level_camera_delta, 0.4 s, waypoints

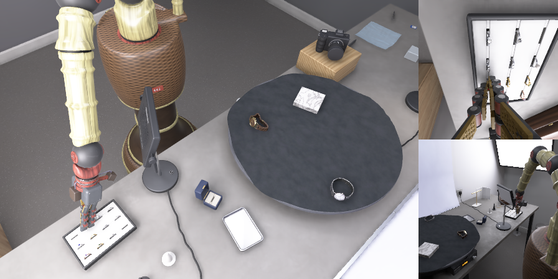R -403 971 379, -22 90 -38, 72 -12 -68, 2. Camera 1012, 0 81 59, 100 0 0

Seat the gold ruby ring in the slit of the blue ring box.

R505500503483501518498
